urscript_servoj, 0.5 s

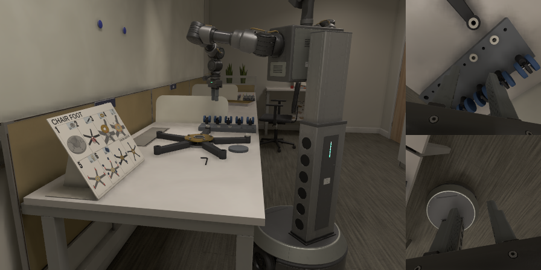R joints 121 40 -117 123 -73 16 -16, 452 -279 333, 1 0 -100, 10 -100 0, 38. L joints 106 39 -123 111 -65 4 67, 489 297 218, -1 0 -100, 100 -3 -1, 38. Torso joints 794. Base. Camera -1134 1202 429, 87 -44 -24, -45 -89 0
servoj([2.1062, 0.7053, -2.0341, 2.1454, -1.2691, 0.2753, -0.2800]) # right
rq_move(166) # right
servoj([1.8519, 0.6790, -2.1385, 1.9297, -1.1363, 0.0781, 1.1741]) # left
rq_move(168) # left
set_torso([0.794])
set_base([0.000, 0.000, 0.0000])

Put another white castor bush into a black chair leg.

servoj([2.1129, 0.7069, -2.0320, 2.1461, -1.2723, 0.2828, -0.2808]) # right
servoj([1.5744, 0.6008, -2.1984, 1.5591, -0.9451, 0.0042, 1.0793]) # left
set_torso([0.792])
